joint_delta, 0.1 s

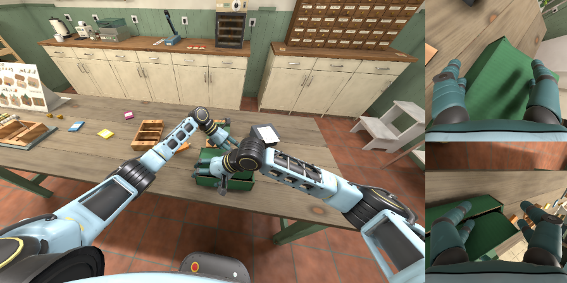R joints 55 28 -71 115 63 -68 -12, 392 71 123, 10 56 -82, -4 83 56, 79, tips 19 -48 131, 19 48 131, -19 48 131, -19 -49 131. L joints 49 9 -38 65 75 -84 78, 542 -22 100, -10 -69 -71, -65 -50 57, 112, tips 19 66 132, 19 -66 131, -19 -65 132, -19 70 129. Torso joints 698. Base. Camera 133 11 597, 67 10 -74, 14 -99 0

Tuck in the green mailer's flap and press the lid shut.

R499503497519489495511501t500500500i500500500m500500500r500499500 L489498488502494518424500t500500500m500503501r500492503 B500500500
